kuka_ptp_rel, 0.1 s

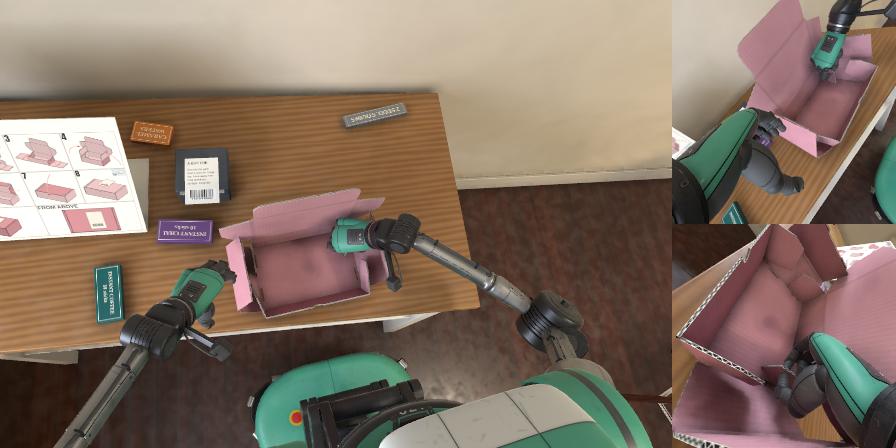R joints 38 31 -54 98 49 -60 -36, 472 -36 37, 24 -14 -96, 19 98 -10, 0, tips 19 38 105, 19 52 107, 6 46 62, -10 43 56, -22 42 51. L joints 9 105 -26 130 98 -27 0, 373 262 180, -7 -12 -99, -84 54 -1, 75, tips 15 -2 124, 21 -92 125, 4 -92 125, -12 -93 122, -28 -93 108. Torso joints 301. Base. Camera 203 191 1105, 28 -19 -94, -23 -97 13

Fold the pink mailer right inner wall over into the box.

R: PTP_REL {A1 -0.06, A2 -0.18, A3 -0.09, A4 -0.47, A5 -0.02, A6 0.28, A7 -0.23}
L: PTP_REL {A1 -0.12, A2 -0.20, A3 0.19, A4 -0.12, A5 -0.08, A6 -0.19, A7 0.02}
L: GRIP(74.7)
